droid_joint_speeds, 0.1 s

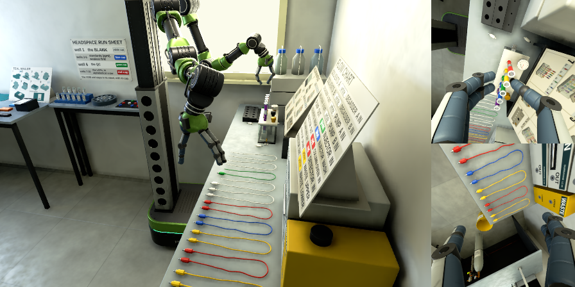R joints 65 57 40 -25 -108 -46, 342 -879 322, 17 -27 -95, 91 -33 26, 126, tips 0 -75 146, 12 74 147, -12 74 147. L joints -22 15 111 -15 -89 -154, 551 44 307, -1 -8 -100, 99 12 -2, 26, tips 0 22 146, 12 -21 147, -12 -21 147. Torso joints 825. Base. Camera 499 -1583 757, -13 87 -47, 99 13 -3

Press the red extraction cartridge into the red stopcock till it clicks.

[-0.01, 0.02, -0.05, 0.00, 0.02, 0.02, 0.00, 0.000, 0.000, 0.000, 0.000, 0.000, 0.000, 0.000, 0.000, 0.000, -0.01, -0.08, 0.23, -0.01, -0.15, -0.03, 0.79, 0.000, 0.000, 0.000, 0.000, 0.000, 0.000, 0.000, 0.000, 0.000, 0.000, 0.000, 0.000, 0.00]
